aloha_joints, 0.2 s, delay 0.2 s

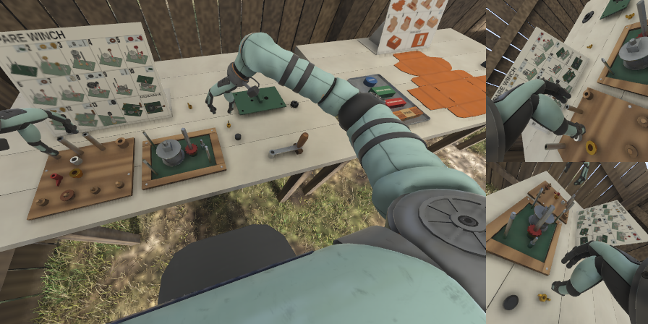R joints 68 45 -46 89 108 -81 3, 546 -82 117, 0 0 -100, 34 94 0, 37, tips 12 14 104, 20 64 105, 5 64 105. L joints 57 95 -46 119 97 -62 43, 481 324 168, 2 5 -100, -94 34 0, 54, tips 13 -6 105, 20 -72 106, 5 -73 105. Torso joints 241. Base. Camera 128 -20 500, 47 -17 -87, -28 -96 4
[0.995, 1.665, -0.811, 2.082, 1.696, -1.081, 0.743, 0.67, 0.013, -0.006, 0.105, 0.020, -0.072, 0.106, 0.005, -0.073, 0.105, 1.188, 0.782, -0.801, 1.556, 1.893, -1.413, 0.046, 0.46, 0.012, 0.014, 0.104, 0.020, 0.064, 0.105, 0.005, 0.064, 0.105, 0.241, 0.000, 0.000, 0.000]

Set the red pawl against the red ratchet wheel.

[0.791, 1.750, -0.827, 1.867, 1.907, -0.807, 0.205, 0.67, 0.013, -0.005, 0.105, 0.020, -0.073, 0.105, 0.005, -0.072, 0.105, 1.189, 0.781, -0.802, 1.554, 1.893, -1.414, 0.046, 0.46, 0.012, 0.015, 0.104, 0.021, 0.064, 0.105, 0.005, 0.064, 0.105, 0.241, 0.000, 0.000, 0.000]
